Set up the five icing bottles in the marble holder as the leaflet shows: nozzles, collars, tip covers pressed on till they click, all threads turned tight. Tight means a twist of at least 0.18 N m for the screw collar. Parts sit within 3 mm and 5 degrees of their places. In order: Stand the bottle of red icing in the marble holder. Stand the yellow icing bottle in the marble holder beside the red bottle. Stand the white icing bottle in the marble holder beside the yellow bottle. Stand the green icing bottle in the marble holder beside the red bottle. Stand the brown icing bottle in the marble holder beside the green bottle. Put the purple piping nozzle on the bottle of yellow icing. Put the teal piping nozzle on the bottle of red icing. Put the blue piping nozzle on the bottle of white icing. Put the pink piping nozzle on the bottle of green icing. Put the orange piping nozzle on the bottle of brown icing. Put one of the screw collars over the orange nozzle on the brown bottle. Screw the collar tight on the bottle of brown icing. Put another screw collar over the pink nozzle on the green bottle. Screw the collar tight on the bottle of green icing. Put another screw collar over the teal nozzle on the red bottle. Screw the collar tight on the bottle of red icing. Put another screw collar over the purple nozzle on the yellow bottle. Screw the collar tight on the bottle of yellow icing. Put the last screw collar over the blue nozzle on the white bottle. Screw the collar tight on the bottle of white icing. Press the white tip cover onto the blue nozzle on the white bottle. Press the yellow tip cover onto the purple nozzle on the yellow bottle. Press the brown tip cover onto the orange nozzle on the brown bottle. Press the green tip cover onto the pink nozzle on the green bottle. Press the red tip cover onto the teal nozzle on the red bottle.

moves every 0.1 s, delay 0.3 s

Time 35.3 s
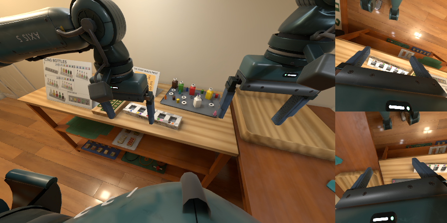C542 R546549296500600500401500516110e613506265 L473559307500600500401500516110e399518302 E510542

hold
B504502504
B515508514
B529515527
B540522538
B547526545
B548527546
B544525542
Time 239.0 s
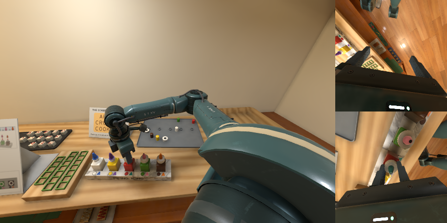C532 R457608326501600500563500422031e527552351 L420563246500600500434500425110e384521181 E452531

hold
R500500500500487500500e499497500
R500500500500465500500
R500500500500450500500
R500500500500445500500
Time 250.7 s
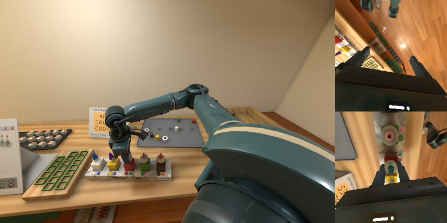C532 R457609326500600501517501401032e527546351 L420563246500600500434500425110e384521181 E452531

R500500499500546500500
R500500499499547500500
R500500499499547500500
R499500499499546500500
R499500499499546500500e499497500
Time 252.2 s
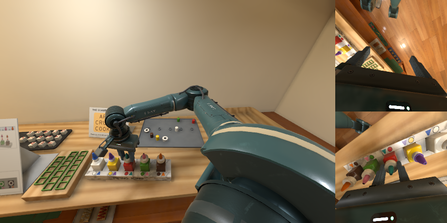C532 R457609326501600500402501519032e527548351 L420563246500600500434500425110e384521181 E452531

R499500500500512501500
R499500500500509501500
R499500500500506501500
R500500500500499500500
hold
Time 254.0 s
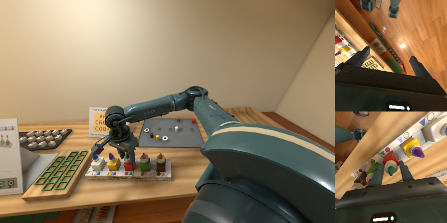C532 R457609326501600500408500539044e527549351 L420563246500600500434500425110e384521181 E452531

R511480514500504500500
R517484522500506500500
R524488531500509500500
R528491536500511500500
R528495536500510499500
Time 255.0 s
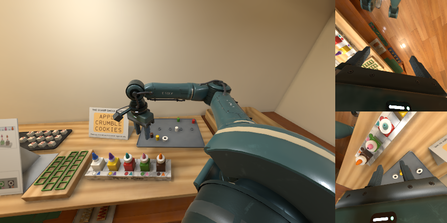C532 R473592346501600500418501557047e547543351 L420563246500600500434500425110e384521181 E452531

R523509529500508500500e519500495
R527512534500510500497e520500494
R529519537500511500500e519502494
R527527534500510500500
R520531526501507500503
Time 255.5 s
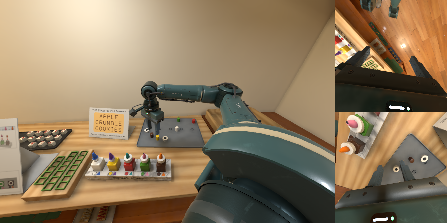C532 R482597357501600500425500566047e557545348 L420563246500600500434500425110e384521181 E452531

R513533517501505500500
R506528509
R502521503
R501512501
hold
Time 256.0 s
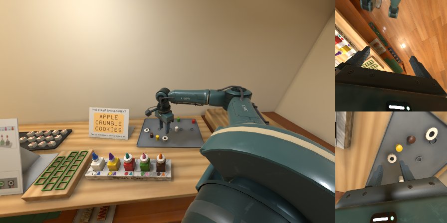C532 R495610374501600500436500577046e563548346 L420563246500600500434500425110e384521181 E452531

R500500500500500500500
R499499499
R499500499
R499506500
R500514500
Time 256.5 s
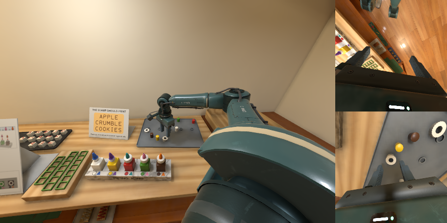C532 R496618375501600500438500578047e563549346 L420563246500600500434500425110e384521181 E452531

R500519499
R500521499
R500517500
R500512501
R500507500
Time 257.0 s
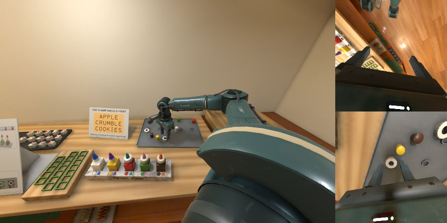C532 R496624375501600500437500578047e562550346 L420563246500600500434500425110e384521181 E452531

R500504500
hold
R500500500
hold
hold
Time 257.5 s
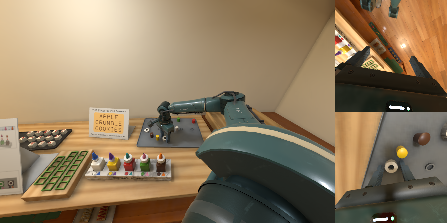C532 R496629375501600500437500578047e561552347 L420563246500600500434500425110e384521181 E452531

R500500500500500500460
R500500500500500500460
R500500500500500500460
R500500500500500500464
hold
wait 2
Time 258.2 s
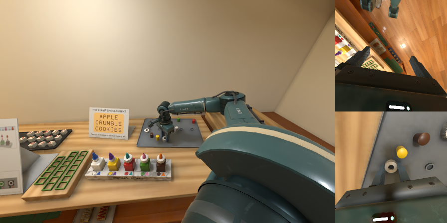C532 R496629375501600500437500578033e561552347 L420563246500600500434500425110e384521181 E452531

hold
R500488499
R498474498500499500500
R494461495500495500500
R488453490500489500500
R478452481499481499500e490488505
R470457474499473499500e482489507
R464467470500468500500e475492509
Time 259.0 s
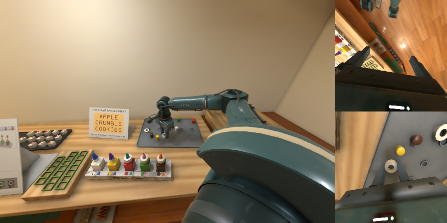C532 R495621374500600500436500577032e562550346 L420563246500600500434500425110e384521181 E452531

R464479469500468500500e471495508
R466486470500470500500e471496507
R468487472499472500500e471495506
R471480475499474500500e472492504 Le500500500
R472473476500476500500
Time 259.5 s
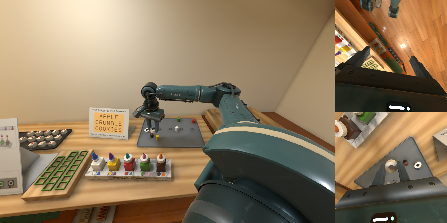C532 R479599361501600501407501537032e552545350 L420563246500600500434500425110e384521182 E452531

R473476477500477500500
R474484477500477500500
R471494474500474500500
R466500471499470501500
R463505469499468501500
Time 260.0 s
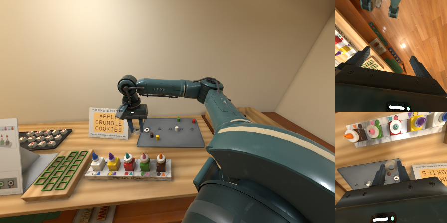C532 R463588347501600500401501490032e537541352 L420563246500600500434500425110e384521182 E452531

R465508470500469500500
R472511475500475500500
R479513481500481501500
R488516490500490501500e489502497
R495517496500496500500e496504499
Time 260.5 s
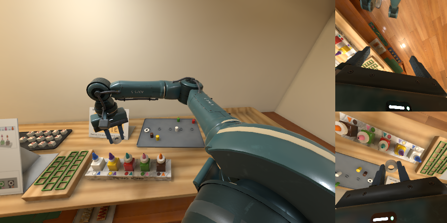C532 R446588332501600500420501440032e517541350 L420563246500600500434500425110e384521182 E452531

R499511499
hold
hold
hold
R500501501
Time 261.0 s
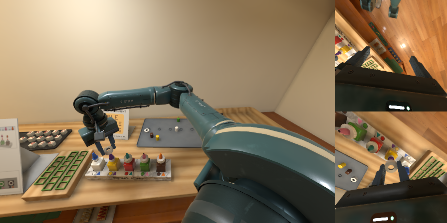C532 R440595327501600500433501426032e511543348 L420563246500600500434500425110e384521182 E452531

R501502501
R501504500500500501500
R500505500
R500506500
R500506500
R500506500
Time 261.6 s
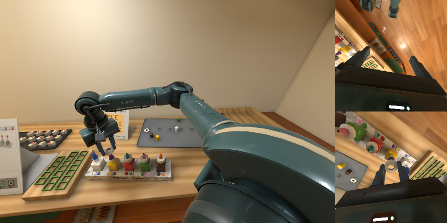C532 R440597326500600500433500426032e511544348 L420563246500600500434500425110e384521181 E452531

R500506500
R500506500
R500505500
R500505500
R500506500
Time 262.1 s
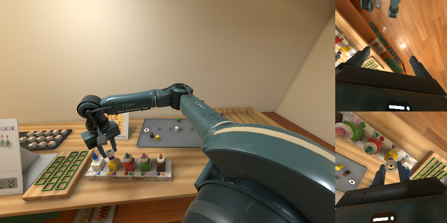C532 R440600327500600500433500426032e511545348 L420563246500600500434500425110e384521181 E452531

R500506500
R500506500
R500506500
R500506500
R500505500
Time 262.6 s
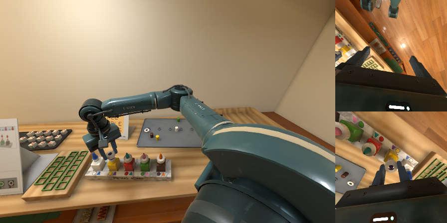C532 R440603326500600500433500426032e511547348 L420563246500600500434500425110e384521181 E452531

R500505500
R500504500
hold
hold
R500502500500522500500
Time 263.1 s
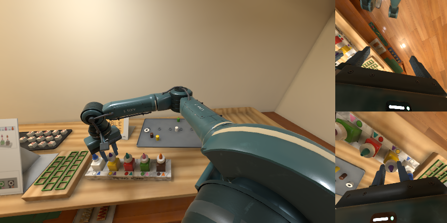C532 R440606326500600500433500426032e511548348 L420563246500600500434500425110e384521181 E452531

R500502500500545500500
R500502500500555500500
R500502500499555500500
R500502500499557500500
R500502500500557500500
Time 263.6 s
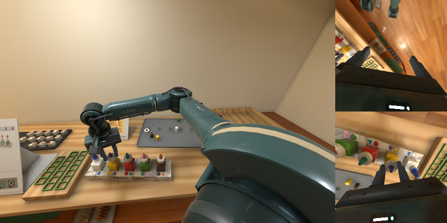C532 R440606326500600501409500459032e511549348 L420563246500600500434500425110e384521182 E452531

R500502500500556500500e500500500
R501502501500556500500
R501502501500556500500
R501502500500556500500
R501502500500556500500
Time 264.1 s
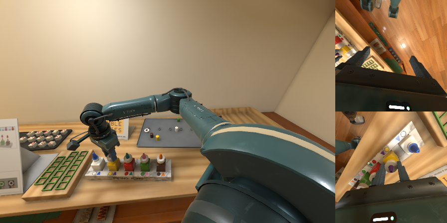C532 R440606326500600501418500557032e511550348 L420563246500600500434500425110e384521182 E452531

R501502500500556500500
R500502500499556500500e500501500
R500502500499556500500
R500502500499556500500
R501502500500555500500
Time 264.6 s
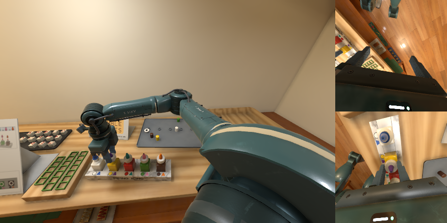C532 R440606327500600501496499600032e511551348 L420563246500600500434500425110e384521182 E452531

R501502499500556500500
R500502499499556500500
R500502500499556500500e500501500
R500502499499556500500
R500502499499556500500
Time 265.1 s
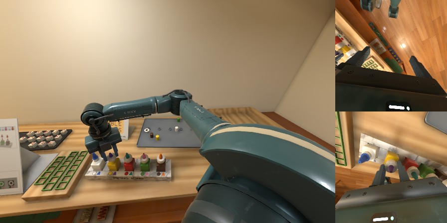C532 R440606327500600501588500547032e511551348 L420563246500600500434500425110e384521182 E452531

R500502499499556500500
R500502500499556500500
R500502499499552500500
R500502499500533500500
R500502499500512500500
